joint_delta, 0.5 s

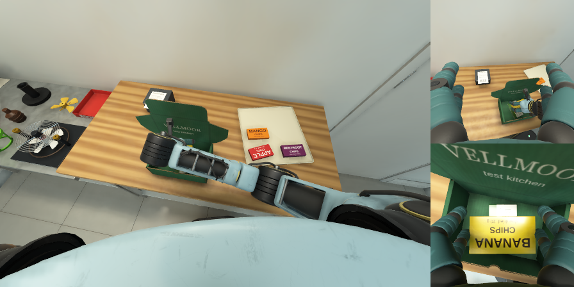R joints 30 -9 -67 93 -4 -103 159, 410 108 125, 50 -3 -87, -6 -100 1, 93, tips 19 -55 131, 19 54 131, -19 56 131, -19 -55 131. L joints 27 59 45 130 101 -99 108, 367 322 562, 79 -48 -39, -46 -88 13, 112, tips 19 66 131, 19 -66 131, -19 -66 131, -19 66 131. Torso joints 824. Base. Head -5 60. Camera 118 -3 647, 49 -5 -87, -9 -100 0

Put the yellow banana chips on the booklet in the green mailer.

R474519480408488618527501t500500500i500500500m500487502r500512502 Li500500500m500500500r500500500 B500500500
